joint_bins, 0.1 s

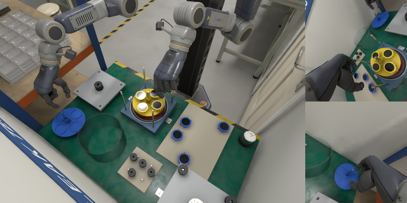R joints -3 41 12 54 7 -59 -8, 668 -183 136, -1 16 -99, 100 2 -1, 22, tips 15 21 125, 15 72 126, 6 44 74, -10 40 66, -21 40 59. L joints 3 5 -26 112 -18 -82 5, 446 131 185, 5 26 -96, -98 19 0, 35, tips 15 -12 125, 15 -82 125, 6 -43 74, -10 -41 66, -21 -40 59. Torso joints 719. Base. Camera 783 304 691, -44 -32 -84, -56 83 -2

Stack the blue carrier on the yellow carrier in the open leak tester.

131 138 129 101 132 143 122 57 128 128 128 128 128 128 128 128 128 128 128 128 128 128 128 138 119 138 125 143 143 112 95 128 128 128 128 128 128 128 128 128 128 128 128 128 128 128 128 128 128 128
